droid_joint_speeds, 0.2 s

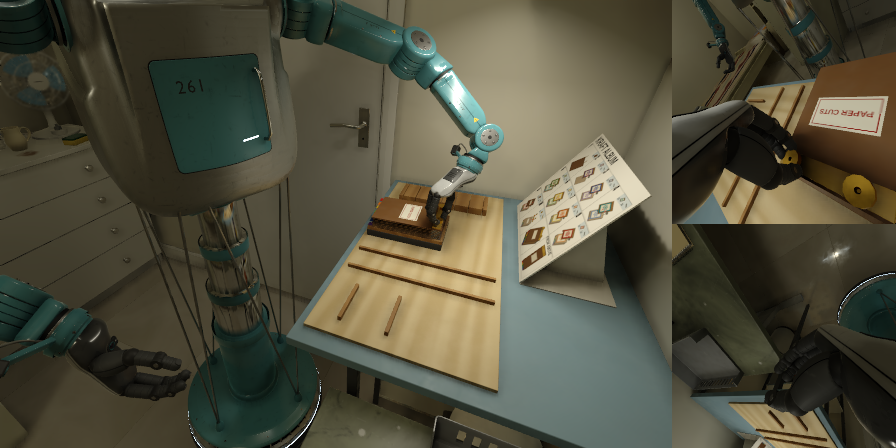R joints 49 66 -111 102 -91 -16 -31, 369 -242 116, 70 72 -2, -4 1 -100, 24, tips 15 27 124, 21 67 125, 5 66 125. L joints 62 60 -106 54 -38 67 49, 352 448 90, 0 0 -100, 17 98 0, 16, tips 15 -30 124, 24 -61 126, 6 -62 125. Torso joints 479. Base. Camera 741 -268 540, -64 57 -52, 67 74 -1

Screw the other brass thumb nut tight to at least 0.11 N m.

[0.00, 0.01, 0.00, 0.02, 0.02, 0.00, -0.02, 0.74, 0.000, 0.000, 0.000, 0.000, 0.000, 0.000, 0.000, 0.000, 0.000, 0.26, -0.49, -0.36, -0.44, -0.47, 0.68, -1.08, 0.98, 0.000, 0.000, 0.000, 0.000, 0.000, 0.000, 0.000, 0.000, 0.000, -0.003, 0.000, 0.000, 0.00]
